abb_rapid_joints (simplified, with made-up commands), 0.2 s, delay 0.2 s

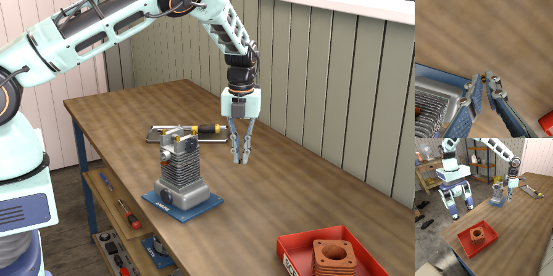R joints 6 61 38 81 -43 52 -10, 587 180 127, 1 1 -100, 82 -58 0, 9. Torso joints 453. Base. Camera 97 -823 680, 33 85 -41, 93 -38 -3
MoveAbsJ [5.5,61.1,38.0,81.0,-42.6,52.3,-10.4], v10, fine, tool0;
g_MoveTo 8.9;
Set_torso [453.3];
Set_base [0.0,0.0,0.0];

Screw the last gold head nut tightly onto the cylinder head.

MoveAbsJ [10.8,55.0,49.2,87.0,-45.4,59.2,-46.2], v300, fine, tool0;
g_MoveTo 0.2;
